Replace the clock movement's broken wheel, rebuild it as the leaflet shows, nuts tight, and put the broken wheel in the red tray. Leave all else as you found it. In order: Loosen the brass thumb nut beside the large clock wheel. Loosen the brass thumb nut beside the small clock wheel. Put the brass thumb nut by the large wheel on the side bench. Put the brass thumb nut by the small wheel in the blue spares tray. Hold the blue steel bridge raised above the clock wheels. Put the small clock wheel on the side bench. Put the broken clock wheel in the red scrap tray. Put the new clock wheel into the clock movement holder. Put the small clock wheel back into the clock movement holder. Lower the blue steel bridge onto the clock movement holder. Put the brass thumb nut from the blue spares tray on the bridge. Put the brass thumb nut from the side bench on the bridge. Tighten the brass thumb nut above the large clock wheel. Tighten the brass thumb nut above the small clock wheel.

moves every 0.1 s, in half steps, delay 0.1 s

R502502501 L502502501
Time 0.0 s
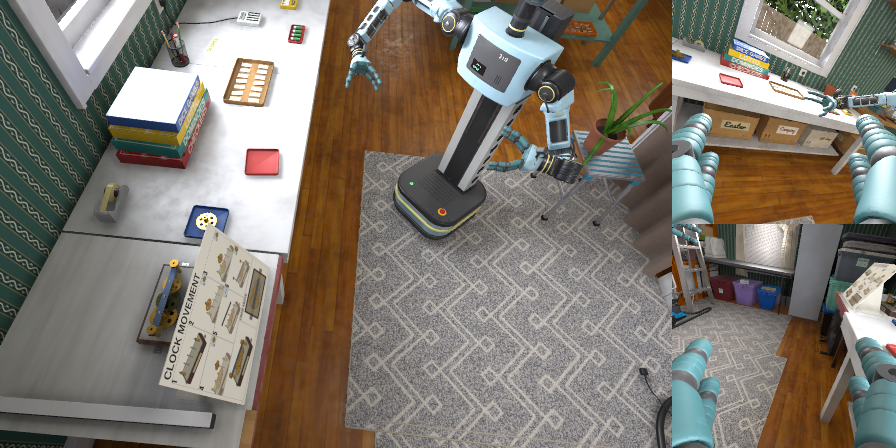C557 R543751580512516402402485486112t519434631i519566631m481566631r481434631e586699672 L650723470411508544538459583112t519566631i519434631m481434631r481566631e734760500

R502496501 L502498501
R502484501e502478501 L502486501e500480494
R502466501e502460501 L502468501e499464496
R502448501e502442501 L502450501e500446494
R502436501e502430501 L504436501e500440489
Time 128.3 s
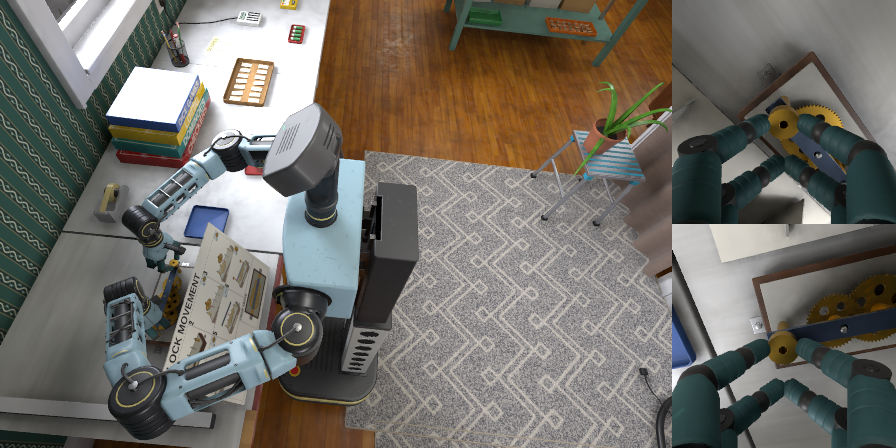C557 R389766377500600500473500404019t518482630i519517630m481506627r481494627e447700433 L393766328500600500428500570018t519517631i519482631m481495627r481507627e439680269

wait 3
L504500499
hold
hold
R515496488499492502500t500506498i500491497m500497499r500503499 L504502501499498502500t500494498i501511496m500504498r500496498
R516496486499482502500t500501500i500501500m500500499r500501500 L502502501499488502500t500501500i500501500m500501500r500501500
R514498478499442502500t500498500i500502500m500502500r500498500 L496502505500448500500t500502500i500498500m500498500r500502500
R515498471498398499500t500497500i500503500m500503500r500497500 L491500507500404500500t500504500i500496500m500496500r500504500e482518544
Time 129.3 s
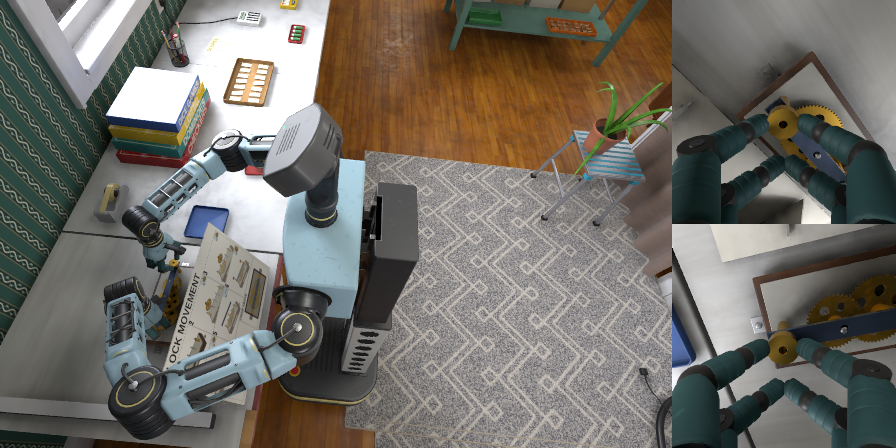C557 R389766376500600500477500403021t518481631i519518630m481507627r481493627e447700432 L393766328499600500425500567021t519518631i519481631m481494627r481508627e439680269

R519498466498362499500r500497500 L487500508500368500500t500504500m500495500r500504500e481520548
R523496466498348499500t500499500 L483500505499354502500t500502500r500503500e479514552
R528496470497342501500i500499500 L485500501499348502500t500501500i500499500
R531496473497342501500i500499500m500504501r500496501 L484500496499348502500i500501500m500493502r500506502
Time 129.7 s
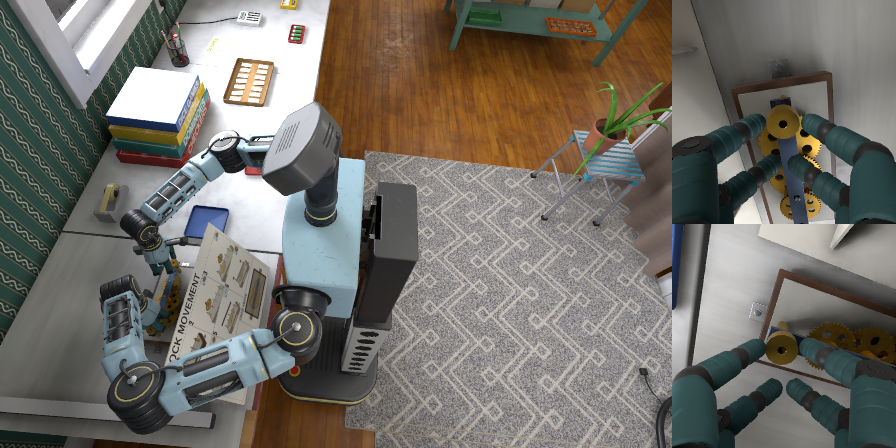C557 R389766373501600500546500411026t518478631i519520630m481510627r481491627e446698430 L390766330500600500400500502028t519522631i519477631m481490627r481512627e437679272

R534496476499342502500i500501500m500508502r500492502 L488500491500348500500i500501500m500491503r500508503e486520540
R536496481500342500500m500509503r500491503 L491500488500348500500m500491503r500508503e486520538
R536498488500342500500 L495500483500348500500m500494502e488516534
R536498494500344500500i500501501m500505502r500495502 L500500481498350499500m500496501r500503501e489520530
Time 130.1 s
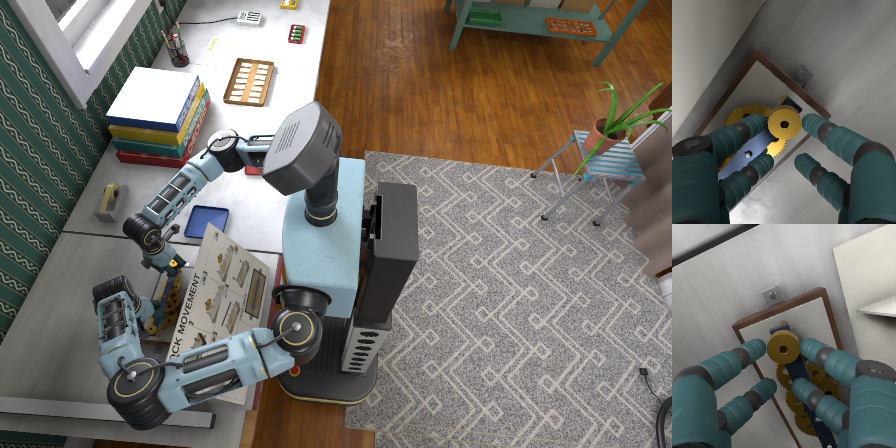C557 R392766371501600501597500478027t518478631i519521630m481517629r481483629e445696430 L386766328500600500434499425027t519522631i519478631m481481630r481519630e437679273

R536498500498344499500r500496501 L506500479498350499500r500502501e491518526
R533500508498344499500m500503501 L512500479498350499500e492516523
R527498514501344498500 L516500478500348500500e491516520
R524500517501346498500 L520502480500348500500e491510518
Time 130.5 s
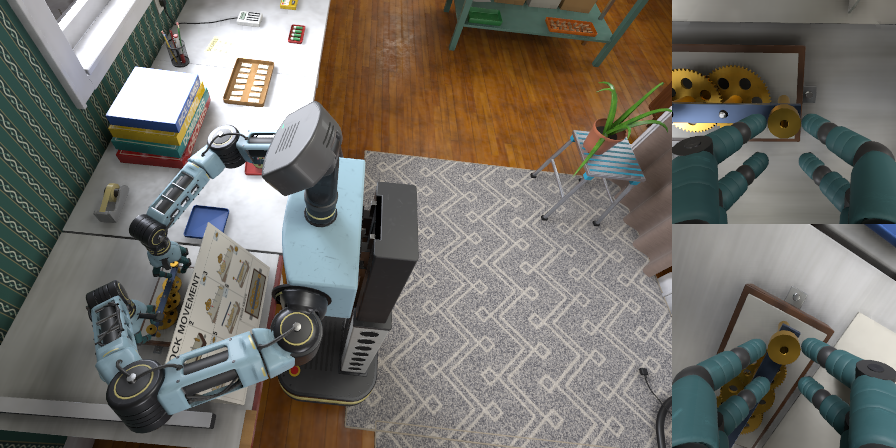C557 R396766372500600501580500560028t518478631i519522631m481521631r481479631e446695433 L385766324500600499515499401027t519522631i519478631m481479631r481521631e438678271

R519500519500346500500 L524502481500348500500
R516500521500346500500 L527500484500348500500
R511500523500344500500 L530500487500348500500e491510518
R505500523501344498500 L531500492500348500500
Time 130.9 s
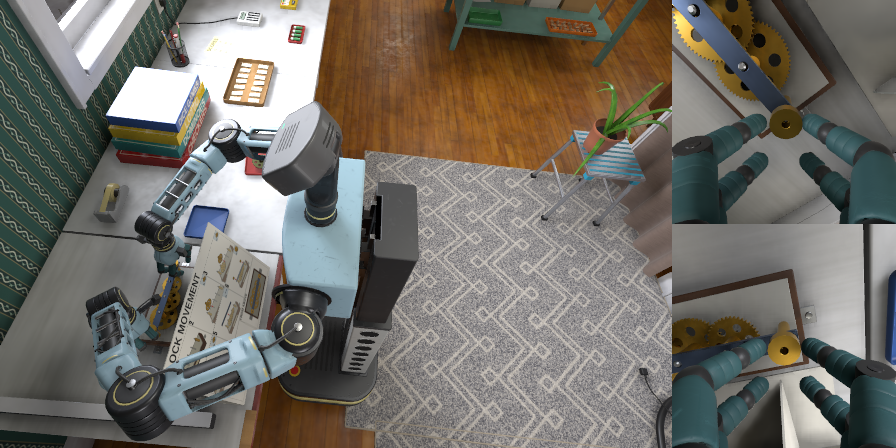C557 R398766375499600501505499600027t518478631i519522631m481521631r481479631e446693437 L387766321500600500586500448027t519522631i519478631m481478631r481522631e440677268

R498500523501346498500 L531500496500348500500
R495500519501346498500 L531500503500346500500e486508527
R491500514500346500500 L530502506498346499500
R490498509500344500500 L526500511498346499500
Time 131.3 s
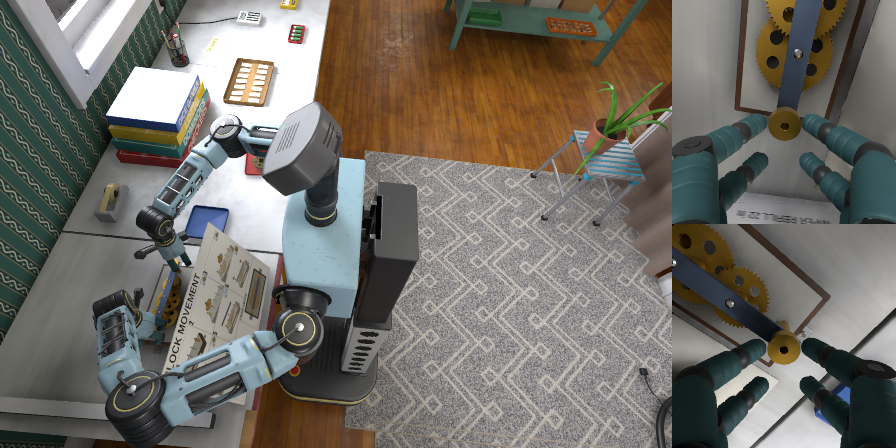C557 R397766379500600501427499568027t518478631i519522631m481521631r481479631e447692439 L391766320500600500595500532027t519522631i519478631m481478631r481522631e441674266

R488498504500344500500 L522502514498346499500
R490498498500346500500 L519500518500350500500e479512541
R491500495500362500500 L515500518499366502500e477510545
R495500490500384500500 L509500516499388502500e477512545
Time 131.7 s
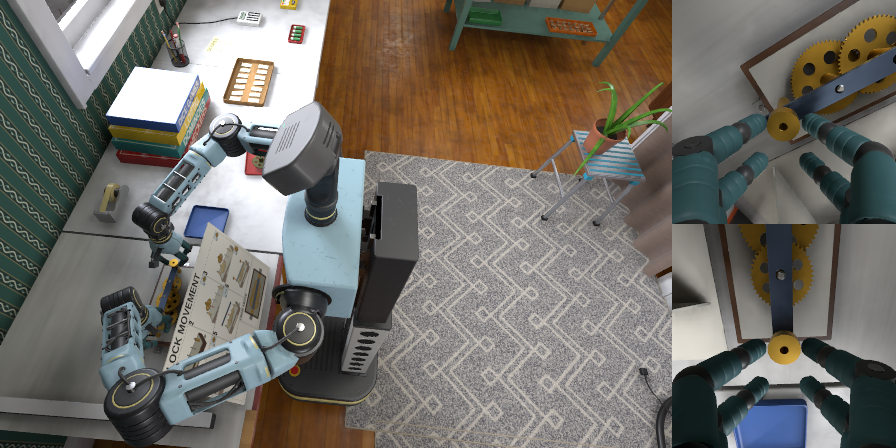C557 R393766380499600500401499489027t518478631i519522631m481521631r481479631e446691438 L394766323500600500538500593027t519522631i519478631m481478631r481522631e440673268

R502500490500412500500 L507500511499416502500e479518541
R506498489500438500500 L505500508500440500500e483518534
R510498491500462500500 L506500502500466500500
hold
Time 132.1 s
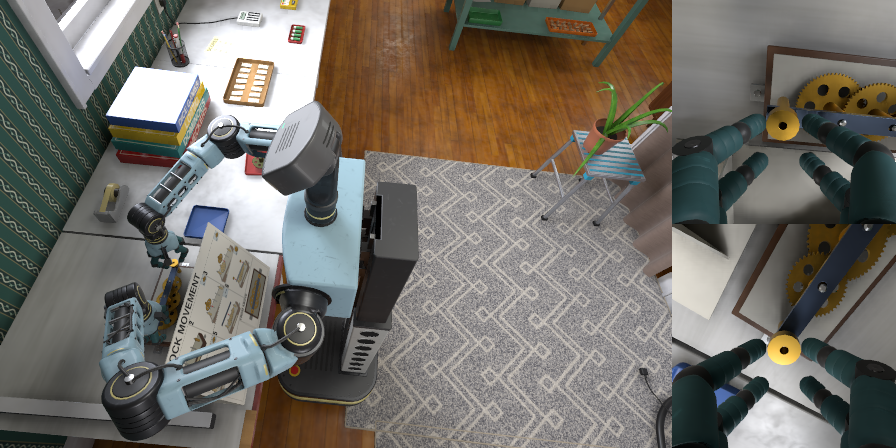C557 R391766379499600500417500444027t518478631i519522631m481521631r481479631e446691436 L394766325499600500491500600027t519522631i519478631m481478631r481522631e439672269

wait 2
L504500499
R515500493
Rt500504500i500495500m500495500r500504500 Lt499495500i500506500m500504500r500495500
hold
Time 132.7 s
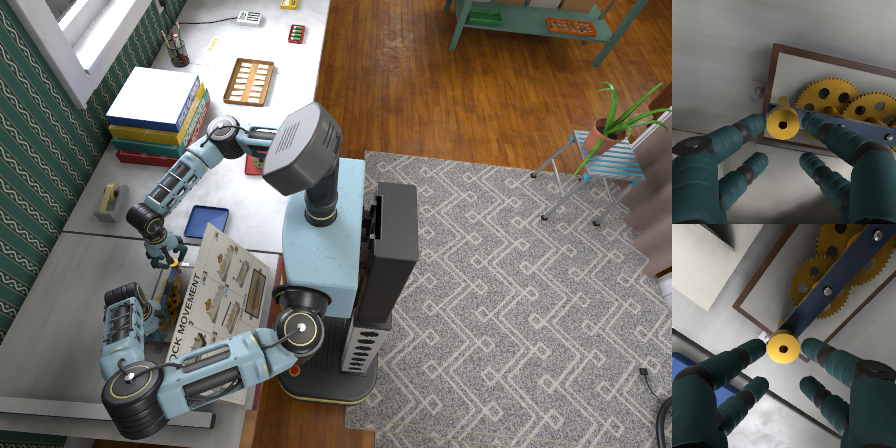C557 R391766379499600500419500441026t518479631i519521631m481521631r481479631e445691436 L394766325500600500487499599025t519521631i519479631m481479631r481521631e439672270

R515500493498498499500t500504500i500495500r500504500 L505500498497502501500t500495500i500506500m500504500r500495500
R515498493498500499500t500499500i500499499m500496500r500504500 L505500498497504501500t500499500i500500499m500504500r500496500
R517498495498512499500t500504499i500492497m500494498r500505498 L506502496498514499500t500497499i500506498m500503499r500496499
R518500496501528498500t500509497i500485494m500488495r500512495 L505502493500530500500t500492497i500514495m500510497r500490496
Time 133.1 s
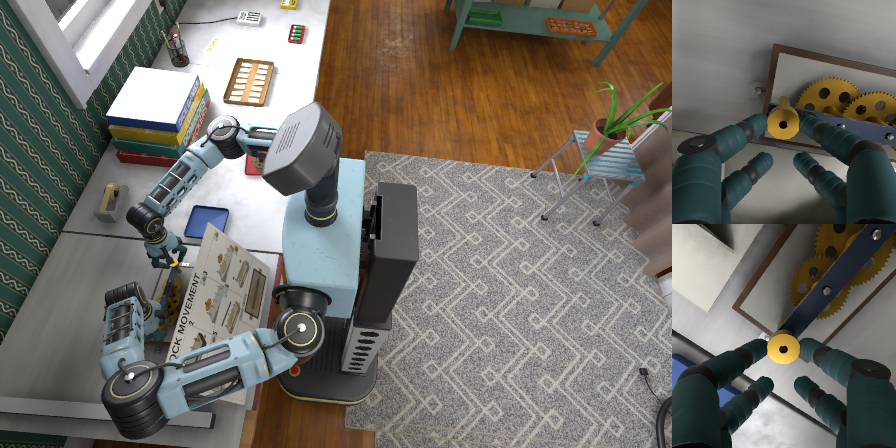C557 R391766379500600500418499443022t518481631i519519631m481515631r481484630e446691436 L394766325500600500489500599021t519518631i519480632m481484631r481515631e439672270

R524500498501558498500t500513495i500480492m500483492r500516493 L504500489500562500500t500487495i500521491m500516493r500484492
R528500499500594500500m500487494 L502500482500598500500t500487495i500522491m500515493r500485493
R532498499500622500500t500513495i500480492 L497500478498626499500t500487495i500522491m500510495e489528517
R533498497500640500500 L493500478498642499500t500487495m500507497e489528519
